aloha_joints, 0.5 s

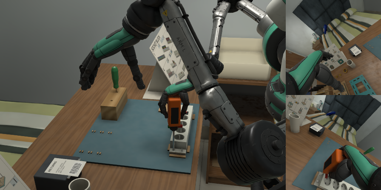R joints -52 140 47 137 44 -59 117, 414 -68 174, 11 16 -98, 99 -2 11, 36, tips 7 15 124, 23 64 125, 5 68 126, -10 43 56, -22 42 51. L joints 93 56 -43 98 71 -106 31, 496 299 462, 1 -1 -100, -100 0 -1, 96, tips 15 12 123, 21 -106 124, 4 -106 125, -13 -107 122, -28 -104 102. Torso joints 300. Base. Camera 286 948 775, 20 -87 -45, -98 -20 -3
[1.621, 0.983, -0.746, 1.713, 1.246, -1.842, 0.539, 1.00, 0.015, 0.012, 0.123, 0.021, -0.106, 0.124, 0.004, -0.106, 0.125, -0.013, -0.107, 0.122, -0.028, -0.104, 0.102, -0.900, 2.441, 0.825, 2.386, 0.764, -1.022, 2.048, 0.37, 0.007, 0.015, 0.124, 0.023, 0.064, 0.125, 0.005, 0.068, 0.126, -0.010, 0.043, 0.056, -0.022, 0.042, 0.051, 0.300, 0.000, 0.000, 0.000]

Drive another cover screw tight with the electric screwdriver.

[1.621, 0.983, -0.746, 1.713, 1.247, -1.842, 0.539, 1.00, 0.015, 0.012, 0.123, 0.021, -0.106, 0.124, 0.004, -0.106, 0.125, -0.013, -0.107, 0.122, -0.028, -0.104, 0.102, -0.899, 2.454, 0.833, 2.386, 0.787, -1.048, 2.065, 0.21, 0.027, 0.053, 0.113, 0.021, 0.044, 0.116, 0.005, 0.044, 0.115, -0.011, 0.042, 0.056, -0.022, 0.042, 0.051, 0.299, 0.000, 0.000, 0.000]
